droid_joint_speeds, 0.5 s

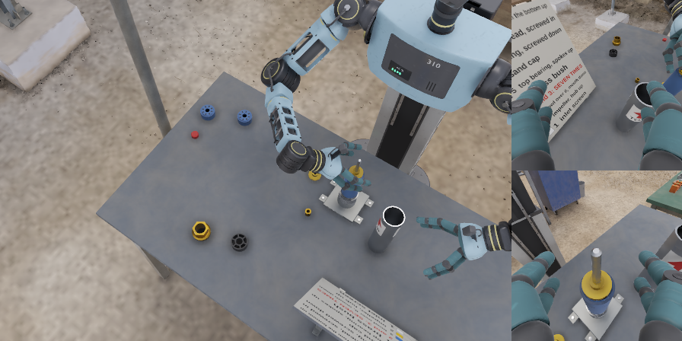R joints 49 26 -51 88 112 -95 13, 376 2 236, -59 63 -50, 73 68 0, 98, tips 19 -57 131, 19 57 131, -19 57 131, -19 -57 131. L joints 6 52 11 112 96 -70 51, 502 263 302, 50 -71 -50, -82 -57 0, 112, tips 19 66 131, 19 -66 131, -19 -66 131, -19 66 131. Torso joints 759. Base. Camera 1036 175 1477, -35 -29 -89, -59 81 -3

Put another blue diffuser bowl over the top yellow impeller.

[0.09, 0.21, 0.10, -0.27, 0.12, -0.16, -0.21, 0.12, 0.000, 0.000, 0.000, 0.000, 0.000, 0.000, 0.000, 0.000, 0.000, 0.000, 0.000, 0.000, 0.00, 0.00, 0.00, 0.00, 0.00, 0.00, 0.00, 0.00, 0.000, 0.000, 0.000, 0.000, 0.000, 0.000, 0.000, 0.000, 0.000, 0.000, 0.000, 0.000, -0.001, 0.000, 0.000, 0.000]
